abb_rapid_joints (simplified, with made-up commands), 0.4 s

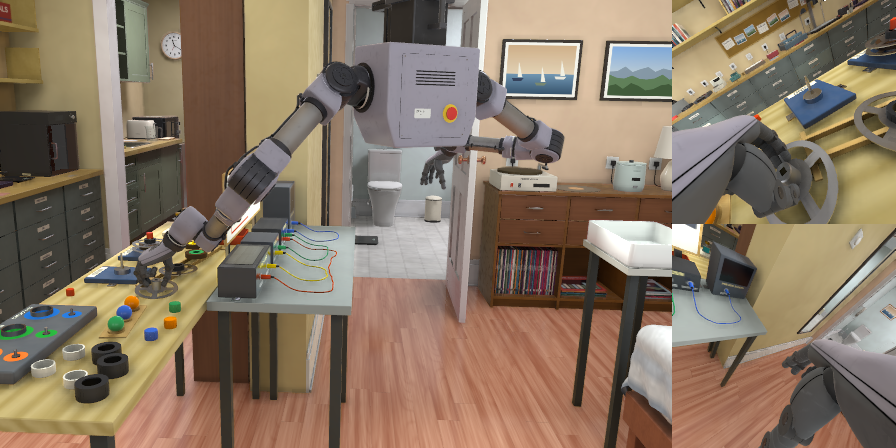R joints -20 62 132 33 -63 41, 415 -396 242, 0 0 -100, 100 0 0, 96, tips 15 -12 123, 26 105 124, 5 106 125, -16 106 122, -40 102 103. L joints -31 48 84 -2 -36 96, 309 643 32, 15 -2 -99, -50 -86 -6, 30, tips 15 -26 124, 23 -71 125, 5 -70 124, -11 -40 65, -27 -38 59. Torso joints 576. Base. Camera -1300 918 555, 86 -46 -22, -46 -89 2
T_ROB_R: MoveAbsJ [-19.8,61.6,132.1,32.6,-63.5,41.2], v10, fine, tool0;
T_ROB_R: g_MoveTo 96.0;
T_ROB_R: Set_thumb [15.0,-12.0,123.1];
T_ROB_R: Set_index [25.9,105.4,124.4];
T_ROB_R: Set_middle [5.0,106.3,125.3];
T_ROB_R: Set_ring [-16.1,106.2,121.7];
T_ROB_R: Set_little [-39.7,102.0,103.2];
T_ROB_L: MoveAbsJ [-30.6,48.0,84.5,-1.6,-36.2,95.6], v10, fine, tool0;
T_ROB_L: g_MoveTo 30.3;
T_ROB_L: Set_thumb [15.4,-25.7,123.6];
T_ROB_L: Set_index [22.7,-71.4,124.9];
T_ROB_L: Set_middle [5.0,-70.5,124.4];
T_ROB_L: Set_ring [-11.3,-40.1,65.2];
T_ROB_L: Set_little [-27.1,-37.6,58.6];
Set_torso [576.3];
Set_base [0.0,0.0,0.0];

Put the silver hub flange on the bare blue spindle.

T_ROB_R: MoveAbsJ [-19.8,61.7,132.0,32.6,-63.4,41.2], v10, fine, tool0;
T_ROB_L: MoveAbsJ [-30.1,47.4,84.0,-1.9,-36.1,95.2], v10, fine, tool0;
T_ROB_L: g_MoveTo 21.8;
T_ROB_L: Set_thumb [15.4,-29.1,124.1];
T_ROB_L: Set_index [22.5,-64.3,125.3];
T_ROB_L: Set_middle [5.0,-64.6,125.0];
T_ROB_L: Set_ring [-11.3,-39.5,65.8];
T_ROB_L: Set_little [-27.0,-37.4,59.7];
Set_base [0.1,-0.1,0.0];
